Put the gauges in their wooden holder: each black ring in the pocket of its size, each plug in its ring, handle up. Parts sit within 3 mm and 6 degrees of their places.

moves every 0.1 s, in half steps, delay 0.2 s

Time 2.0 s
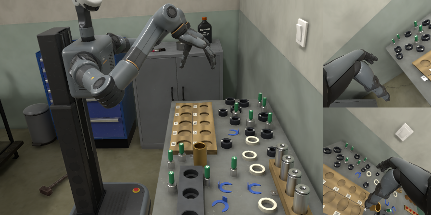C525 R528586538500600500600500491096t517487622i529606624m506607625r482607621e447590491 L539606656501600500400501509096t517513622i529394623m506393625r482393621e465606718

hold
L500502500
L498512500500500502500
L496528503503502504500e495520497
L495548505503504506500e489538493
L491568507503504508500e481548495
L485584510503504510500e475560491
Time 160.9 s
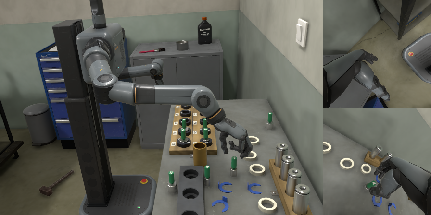C525 R552645471500600501594500465039t517519623i526575625m506575625r487540566e443594506 L472689705439578513421438500096t517513622i529394623m506393625r482393621e394640707

R498514500t500502500i500497500m500497500
R496528501t500505500i500495500m500495500
R498536500m500495500
R500532500t500504500i500495500m500495500
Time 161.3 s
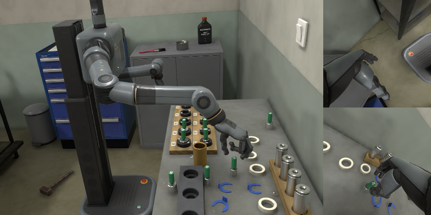C525 R552646471500600500594500465038t517519623i526574625m506574625r487540566e443594506 L472689705439578513421438500096t517513622i529394623m506393625r482393621e394640707

R500524500t499503500i500495500m500495500
R500514500t499503500i500495500m500495500
Rt500504500i500495500m500494500
R498502500t500504500i500495500m500495500
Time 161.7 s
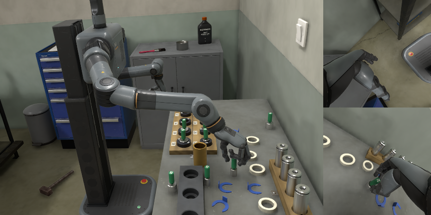C525 R552653471500600500594500465027t517525623i525568625m506568625r487540566e444597507 L472689705439578513421438500096t517513622i529394623m506393625r482393621e394640707

Rt500504500i500495500m500494500
Rt500504500i500495500m500494500
Rt500504500i500495500m500494500
Rt500502500i499495500m500497500
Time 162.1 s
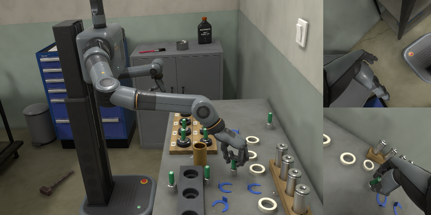C525 R552653471500600500594500465016t517529624i525562625m506561625r487540566e444597507 L472689705439578513421438500096t517513622i529394623m506393625r482393621e394640707

Rt500505499i500497499m500497498
Rt502515495i500494497m500493496r500500498
Rt503525491i499490495m500489494r500500497
R500496502t503526490i499488495m500488494
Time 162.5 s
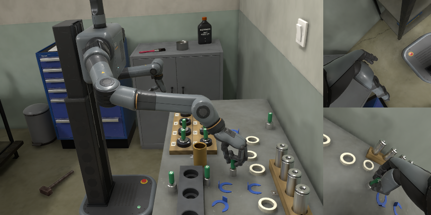C525 R552653471500600500594500465012t517530624i524558625m506557625r487540566e444597507 L472689705439578513421438500096t517513622i529394623m506393625r482393621e394640707

R499484506i499487495m500487494r500500497
R498472516500498500500r500500497
R494462545500492500500e472472488
R488454574500488498500r500500497
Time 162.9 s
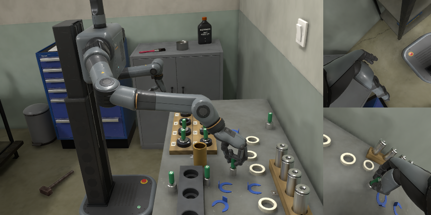C525 R552652471500600500594500465008t517533623i525558624m506557625r487540563e443597507 L472689705439578513422438500096t517513622i529394623m506393625r482393621e394640707

R483456593500486498500
R484460599500484500500
R484464603500482500500r500501498
R486466605500482500500
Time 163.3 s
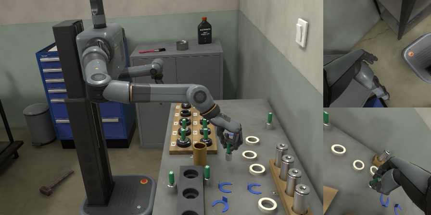C525 R549644485501600499596499472008t517533623i525558624m506557625r487540560e436591504 L472689705439578513422438500096t517513622i529394623m506393625r482393621e394640707

R484468605502482500500
R484468603502482498500r500501499
R482468605500482498500
R484468603500482500500
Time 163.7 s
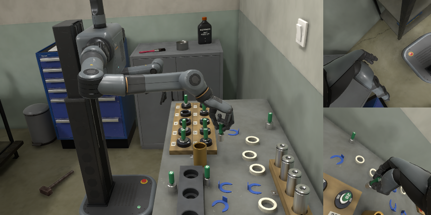C525 R546637507502600499599498485008t517533623i525558624m506557625r487541558e431585502 L472689705439578513422438500096t517513622i529394623m506393625r482393621e394640707

R484472603502482500500e504488499
R486474605502482498500
R484484605500482498500
R483498607500482500500
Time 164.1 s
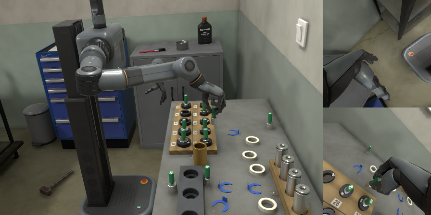C525 R542631530503600499600497498008t517533623i525558624m506557625r487542557e430583502 L472689705439578513421438500096t517513622i529394623m506393625r482393621e394641707

R484520601502484500500
R486538591502486498500
R491550564500490498500
R493552537500492500500
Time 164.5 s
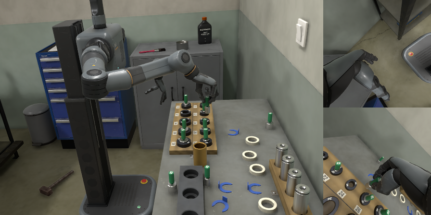C525 R539631553504600499599496511008t517533623i525558624m506557625r487542557e435588503 L472689705439578513421438500096t517513622i529394623m506393625r482393621e394641707

R496542517
R499528506
R498512502
hold
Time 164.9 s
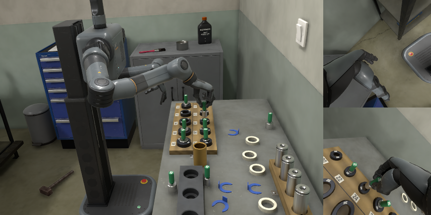C525 R537641562504600499598496517008t517533623i525558624m506557625r487542557e437597505 L472689705439578513421438500096t517513622i529394623m506393625r482393621e394641707

hold
R500500500
hold
R500504498
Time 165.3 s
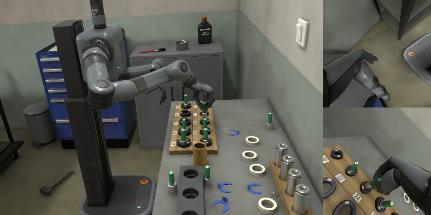C525 R537643563504600499598496517008t517533623i525558624m506557625r487542557e437598505 L472689705439578513421438500096t517513622i529394623m506393625r482393621e394641707

R500506498498500498500
R498510498
R498514500
R500516500
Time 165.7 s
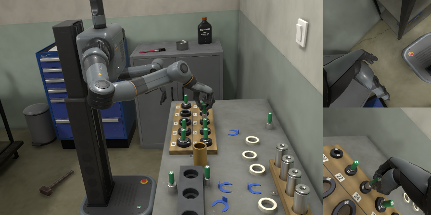C525 R537644562505600498598495517008t517533623i525558624m506557625r487542557e437598505 L472689705439578513421438500096t517513622i529394623m506393625r482393621e394641707

R500518500
R500522500
R500526500
R500528500
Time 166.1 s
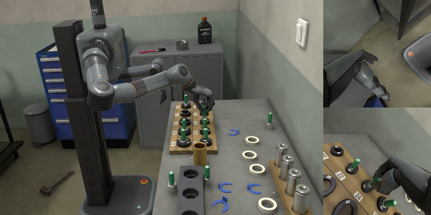C525 R537647562505600498598495517008t517533623i525558624m506557625r487542557e437600506 L472689705439578513421438500096t517513622i529394623m506393625r482393621e394641707

R500526500
R498522500
R498516500
hold
